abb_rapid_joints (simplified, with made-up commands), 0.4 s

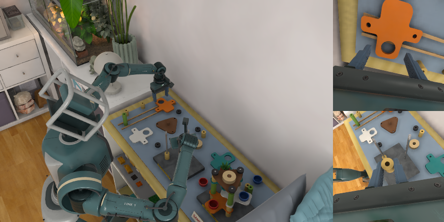R joints 88 27 -78 93 -69 62 -31, 467 56 262, -4 71 -70, 100 6 0, 23. L joints 96 64 -123 51 -70 71 -80, 467 605 61, 0 0 -100, -89 -46 0, 76. Torso joints 321. Base. Camera 250 -1042 1480, 11 73 -68, 98 -18 -3
T_ROB_R: MoveAbsJ [87.9,26.6,-77.6,92.5,-69.3,61.7,-31.5], v10, fine, tool0;
T_ROB_R: g_MoveTo 23.2;
T_ROB_L: MoveAbsJ [96.3,64.3,-123.1,51.1,-69.9,70.9,-79.9], v10, fine, tool0;
T_ROB_L: g_MoveTo 76.2;
Set_torso [320.5];
Set_base [0.0,0.0,0.0];

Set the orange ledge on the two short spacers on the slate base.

T_ROB_R: MoveAbsJ [87.6,26.7,-77.8,92.7,-69.5,61.4,-31.6], v10, fine, tool0;
T_ROB_R: g_MoveTo 18.7;
T_ROB_L: MoveAbsJ [94.6,63.6,-122.8,49.9,-69.1,70.0,-80.7], v20, fine, tool0;
Set_base [0.1,-0.1,0.0];
